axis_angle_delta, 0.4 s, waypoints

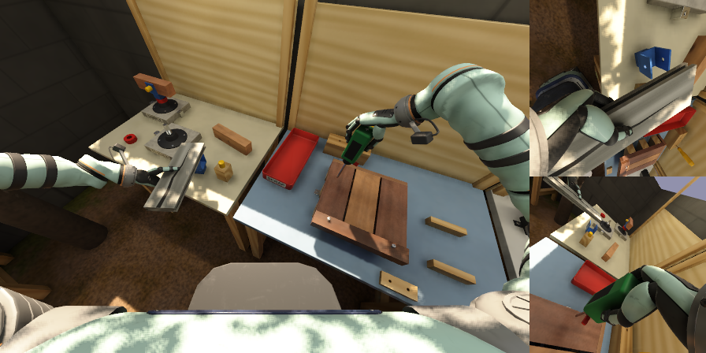R 440 -253 1119, 1 0 -100, 70 72 1, 36, tips 12 15 104, 17 63 106, 3 63 105. L 437 284 989, 37 -93 -2, 4 0 100, 15, tips 15 -25 104, 20 -53 105, 4 -52 105. Base. Head 0 52. Camera 90 0 1456, 58 0 -82, 0 -100 0

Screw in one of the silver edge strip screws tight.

right position: -6.8 2.7 -0.3; rotation: 0.01 0.01 1.00 17.3; gripper: 2.1; thumb: 0.2 3.2 -1.1; index: 0.0 -2.2 -0.6; middle: 0.1 -1.1 -0.3
left position: 0.0 0.0 0.1; rotation: -0.99 0.01 0.14 0.1; gripper: 0.0; thumb: 0.4 -2.8 -1.3; index: -0.4 2.3 -1.1; middle: 0.0 1.0 -0.4
base: 0.0 0.0 0.0
head: 0.1 -0.1
